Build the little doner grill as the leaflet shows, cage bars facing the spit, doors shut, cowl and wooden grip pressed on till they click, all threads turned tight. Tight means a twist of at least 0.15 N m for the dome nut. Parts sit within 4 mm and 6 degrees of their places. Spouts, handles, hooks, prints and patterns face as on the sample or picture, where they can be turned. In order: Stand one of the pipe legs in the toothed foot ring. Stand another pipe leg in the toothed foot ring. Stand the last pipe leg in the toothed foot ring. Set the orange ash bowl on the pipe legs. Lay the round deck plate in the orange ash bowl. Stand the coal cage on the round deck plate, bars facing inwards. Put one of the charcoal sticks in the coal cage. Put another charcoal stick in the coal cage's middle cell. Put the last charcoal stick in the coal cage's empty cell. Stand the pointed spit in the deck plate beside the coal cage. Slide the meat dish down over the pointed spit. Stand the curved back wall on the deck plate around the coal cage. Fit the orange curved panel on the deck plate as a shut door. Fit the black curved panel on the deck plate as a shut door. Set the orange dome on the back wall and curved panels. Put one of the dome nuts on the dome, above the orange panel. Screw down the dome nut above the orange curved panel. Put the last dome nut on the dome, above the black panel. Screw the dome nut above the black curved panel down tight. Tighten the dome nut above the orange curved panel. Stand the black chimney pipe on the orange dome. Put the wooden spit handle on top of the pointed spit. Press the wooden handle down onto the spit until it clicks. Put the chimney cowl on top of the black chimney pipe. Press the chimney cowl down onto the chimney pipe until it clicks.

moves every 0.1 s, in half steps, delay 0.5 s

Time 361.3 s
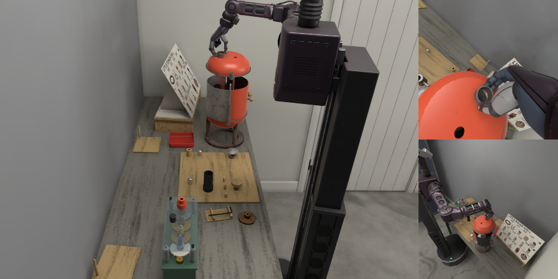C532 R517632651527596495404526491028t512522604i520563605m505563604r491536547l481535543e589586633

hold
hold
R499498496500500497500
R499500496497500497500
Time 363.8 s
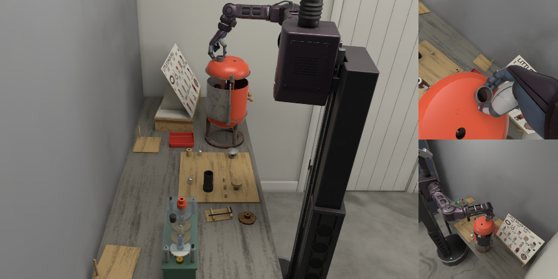C532 R516637652529595488405528490028t512522605i520563605m506563604r491536547l481535543e585585633

R500504497
R500502497
hold
hold
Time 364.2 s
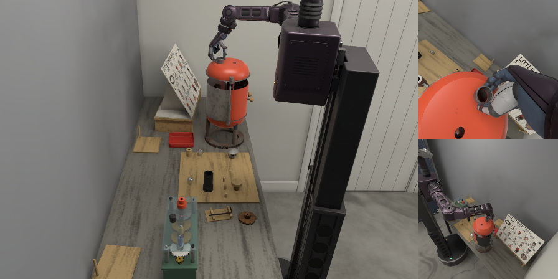C532 R516639651530595488405528490028t513522605i520563605m506563604r491536547l481535543e585585633

hold
hold
R501498496
R500504497499500499500
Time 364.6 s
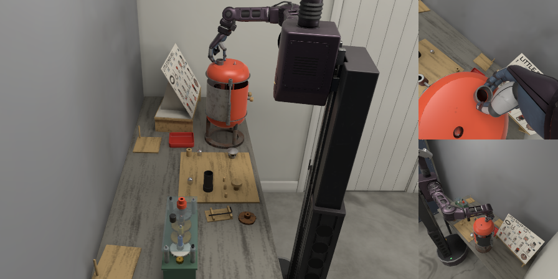C532 R516641651530595488405528490029t514521605i520563605m506563604r491536547l481535543e585586633

R500506497
R500506497
R500506497t503528489
R500506497
R500506497499500499500
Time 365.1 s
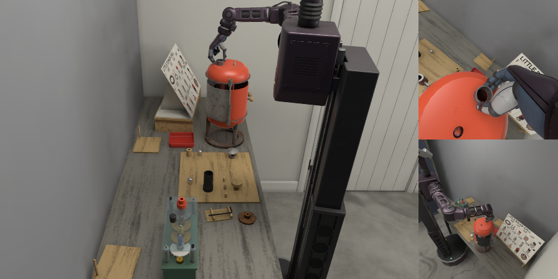C532 R516642651529595488405528490029t514521605i520563605m506563604r491536547l481535543e585586633

R501506496
R500506497
R500506497
R500506497499500499500
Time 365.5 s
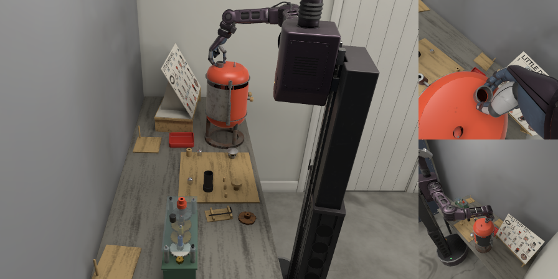C532 R516644652529595487405528490028t513522605i520563605m506563604r491536547l481535543e584586633

R500506497
R500506497
R500506497
R500506497
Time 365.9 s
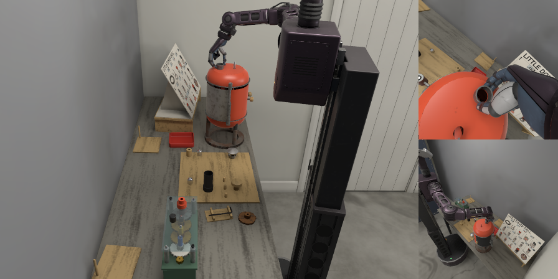C532 R516647652530595486405528489028t513522605i520563605m506563604r491536547l481535543e584586633

R500504497499500499500
R501500496
R501500496
R500494497
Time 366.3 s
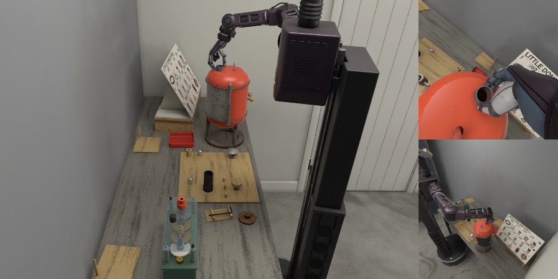C532 R516649652530594485405528489028t513522605i520563605m506563604r491536547l481535543e583586634

hold
hold
hold
hold
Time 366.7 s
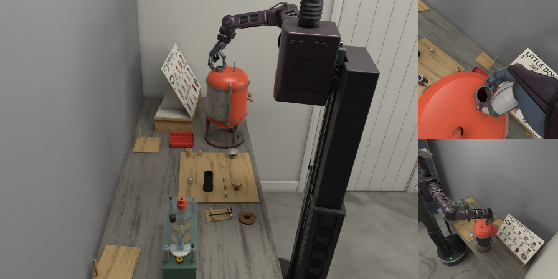C532 R516650652529594485405528489028t513521605i520563605m506562604r491536547l481535543e582586634

hold
R501498496501500501500t502515496i498490498m500495499
Rt500501500i500499500m500499500
R501498496500500500500t500498500i500502500m500502500
Rt500496500i500504500m500505500
R500498497t500486499i500510500m500512500r500500501l500500501
Rt500486499m500510501r500500503l501498504
R500498497t500492499i500503500m499507501r500499504l500499503
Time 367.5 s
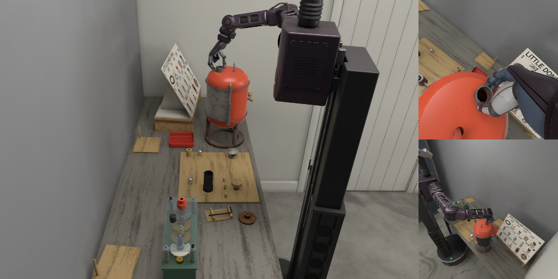C532 R516650652529595485404527489029t513521605i520563605m506562604r491536547l481535543e583586634

Ri500498500m499505501r501497504l501498504
Rt500501500m499506501r500498503l500499503
Rr500499503l501499502
Rm500506501l500500501
